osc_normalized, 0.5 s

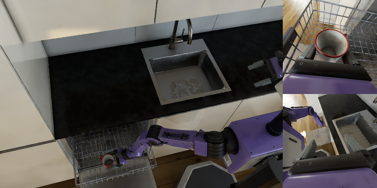R 336 -65 1241, 18 79 -59, 98 -19 5, 94. L 294 717 613, 2 86 -52, 100 -2 0, 78. Camera -238 711 2191, 52 -18 -83, -26 -97 4

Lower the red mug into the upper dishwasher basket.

[0.000, 0.000, 0.000, 0.000, 0.000, 0.000, -1.00, -0.001, 0.004, 0.003, 0.000, 0.000, 0.000, -0.45]
